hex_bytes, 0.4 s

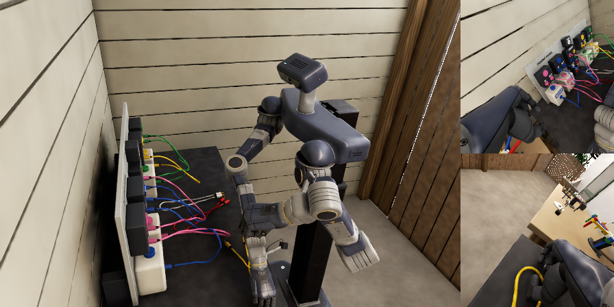R 145 1011 705, 0 100 0, 25 0 -97, 14, tips 17 26 106, 17 66 108, 6 43 74, -10 40 66, -21 39 59. L 72 608 632, -17 96 22, 95 22 -21, 12, tips 15 -28 124, 16 -66 125, 6 -44 75, -10 -40 66, -21 -39 59. Base. Camera 1014, 1 51 86, 100 -2 0

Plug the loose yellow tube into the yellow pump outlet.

804802861800800800E2E80C82E80480A7FC80380D7FE7FF7FF7FF7ED7F67FF806800800800800800800DF1800800800800800800800800800800800800800800800800800800
